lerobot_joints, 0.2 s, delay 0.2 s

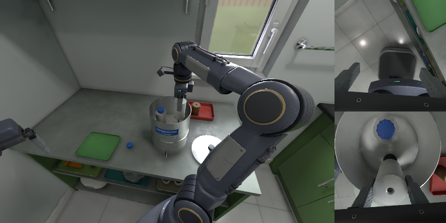R joints -18 -4 -34 87 -22 91 -54, 336 -416 277, 0 0 -100, 61 -79 0, 54. L joints -27 18 2 75 -18 97 28, 429 121 312, 0 0 -100, 0 -100 0, 110. Torso joints 411. Base. Head -43 42. Camera 33 -58 652, 55 -50 -67, -68 -74 0
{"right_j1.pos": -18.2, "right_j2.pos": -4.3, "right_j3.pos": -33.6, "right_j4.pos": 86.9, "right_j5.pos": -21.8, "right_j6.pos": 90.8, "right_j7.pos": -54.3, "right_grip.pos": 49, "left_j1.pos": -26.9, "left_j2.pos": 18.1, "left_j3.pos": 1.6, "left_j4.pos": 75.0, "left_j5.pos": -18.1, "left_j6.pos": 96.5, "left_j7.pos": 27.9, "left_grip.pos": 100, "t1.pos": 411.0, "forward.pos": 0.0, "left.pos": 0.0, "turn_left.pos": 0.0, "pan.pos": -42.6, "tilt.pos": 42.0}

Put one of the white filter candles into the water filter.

{"right_j1.pos": -15.6, "right_j2.pos": -3.3, "right_j3.pos": -36.0, "right_j4.pos": 96.8, "right_j5.pos": -21.1, "right_j6.pos": 79.1, "right_j7.pos": -55.0, "right_grip.pos": 38, "left_j1.pos": -26.9, "left_j2.pos": 18.1, "left_j3.pos": 1.6, "left_j4.pos": 75.0, "left_j5.pos": -18.2, "left_j6.pos": 96.5, "left_j7.pos": 27.9, "left_grip.pos": 100, "t1.pos": 411.2, "forward.pos": 0.1, "left.pos": -0.1, "turn_left.pos": 0.0, "pan.pos": -42.6, "tilt.pos": 41.9}
